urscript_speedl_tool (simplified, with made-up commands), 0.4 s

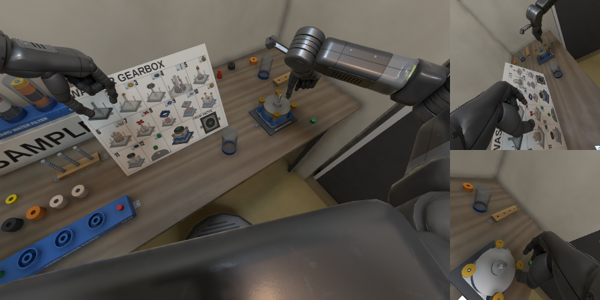R 247 423 483, 0 100 0, 69 0 72, 21, tips 15 21 124, 15 72 125, 6 43 73, -10 40 64, -22 40 58. L -261 265 260, 0 100 0, -67 0 -74, 21, tips 15 -21 125, 15 -72 126, 6 -43 74, -10 -40 66, -21 -39 60. Base. Head -12 59. Camera 567, 0 87 49, 100 -1 0

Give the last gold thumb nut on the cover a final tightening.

right: speedl(in_tool([0.074, -0.038, -0.025, -0.02, -0.01, -1.19]), a=5)
right: rq_move(198)
right: set_thumb([0.000, 0.000, 0.000])
right: set_index([0.000, 0.000, 0.000])
right: set_middle([0.000, 0.000, 0.000])
right: set_ring([0.000, 0.000, 0.002])
right: set_little([0.000, 0.000, 0.000])
left: speedl(in_tool([0.000, 0.000, 0.000, 0.00, 0.00, 0.00]), a=5)
left: rq_move(198)
left: set_thumb([0.000, 0.000, 0.000])
left: set_index([0.000, 0.000, 0.000])
left: set_middle([0.000, 0.000, 0.000])
left: set_ring([0.000, 0.000, 0.000])
left: set_little([0.000, 0.000, 0.000])
set_base([0.000, 0.000, 0.000])
set_head([0.00, 0.00])
